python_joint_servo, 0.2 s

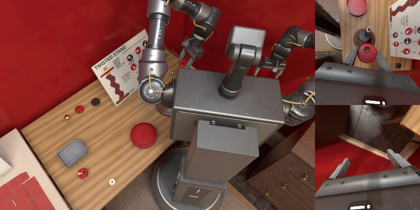R joints 99 44 -114 104 -72 2 150, 505 -330 187, 0 0 -100, 0 100 0, 110. L joints 126 7 -120 117 -69 40 138, 387 155 336, -24 32 -92, 78 63 1, 54. Torso joints 745. Base. Camera -400 162 1210, 50 9 -86, 16 -99 -1
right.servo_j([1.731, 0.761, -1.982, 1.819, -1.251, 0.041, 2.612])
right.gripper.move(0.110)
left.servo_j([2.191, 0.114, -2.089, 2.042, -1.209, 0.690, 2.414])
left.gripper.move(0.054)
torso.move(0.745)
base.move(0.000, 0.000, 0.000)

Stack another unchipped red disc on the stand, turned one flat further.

right.servo_j([1.731, 0.761, -1.983, 1.818, -1.251, 0.041, 2.610])
left.servo_j([2.253, 0.204, -2.055, 2.204, -1.204, 0.699, 2.447])
left.gripper.move(0.045)
